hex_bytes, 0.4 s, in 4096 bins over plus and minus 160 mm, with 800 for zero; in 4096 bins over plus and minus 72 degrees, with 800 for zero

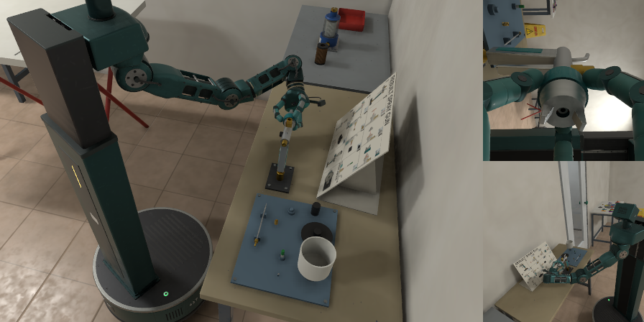R 176 765 969, -24 -1 -97, -50 -86 13, 43, tips 0 -30 152, 25 15 152, -25 15 152. Base. Camera 1735, 1 70 71, 100 -2 0

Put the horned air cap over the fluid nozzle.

8057F88017FA7FC9BED458008457E27987C17D186F7BD7CF800800800
